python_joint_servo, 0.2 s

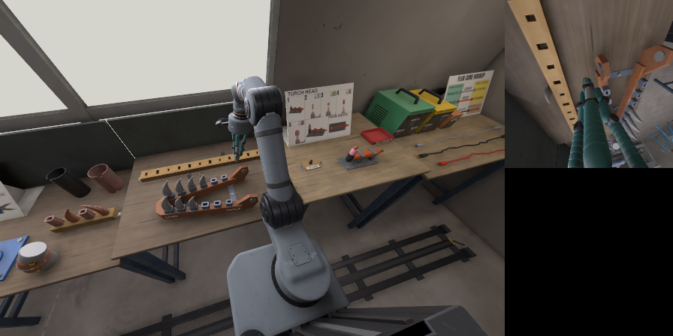R joints -1 0 34 81 -15 83 29, 607 59 139, -9 15 -98, -82 -57 -2, 21. Torso joints 699. Base. Camera 14 148 729, 62 -17 -76, -27 -96 0
arm.servo_j([-0.018, -0.008, 0.589, 1.411, -0.253, 1.456, 0.502])
arm.gripper.move(0.021)
torso.move(0.699)
base.move(0.000, 0.000, 0.000)

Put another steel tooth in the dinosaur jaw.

arm.servo_j([-0.095, 0.009, 0.442, 1.624, -0.200, 1.341, 0.718])
arm.gripper.move(0.000)
